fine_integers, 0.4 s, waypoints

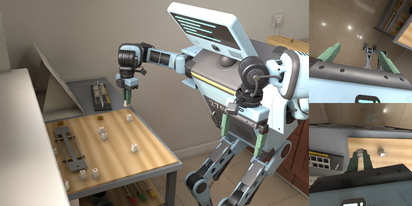R 401 -359 76, 1 0 -100, -12 99 0, 15. L 421 323 229, 0 0 -100, 0 -100 0, 110. Base. Camera 1058 786 697, -52 -73 -43, -82 57 3
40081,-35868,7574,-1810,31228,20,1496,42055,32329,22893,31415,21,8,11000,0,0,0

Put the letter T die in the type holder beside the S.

40786,-43646,8574,-7901,30282,2,0,42051,32309,22899,31417,21,10,11000,5,-20,-2
